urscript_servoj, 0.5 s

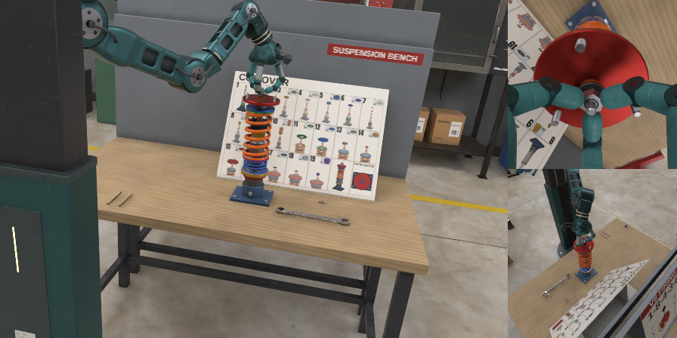R joints 31 60 73 -22 -98 -155, 564 -333 354, 1 0 -100, -41 91 0, 17, tips 0 -17 137, 15 8 137, -14 8 138. Torso joints 654. Base. Camera -887 -551 692, 92 14 -37, 18 -98 9
servoj([0.5340, 1.0518, 1.2802, -0.3823, -1.7151, -2.6992])
rq_move(226)
set_thumb([0.000, -0.017, 0.137])
set_index([0.015, 0.008, 0.137])
set_middle([-0.014, 0.008, 0.138])
set_torso([0.654])
set_base([0.000, 0.000, 0.0000])

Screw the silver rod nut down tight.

servoj([0.4824, 1.2530, 0.7963, -0.7475, -1.9238, -1.8968])
rq_move(253)
set_thumb([0.000, -0.003, 0.126])
set_index([-0.005, -0.003, 0.120])
set_middle([0.006, -0.004, 0.119])
set_base([0.000, 0.000, 0.0004])
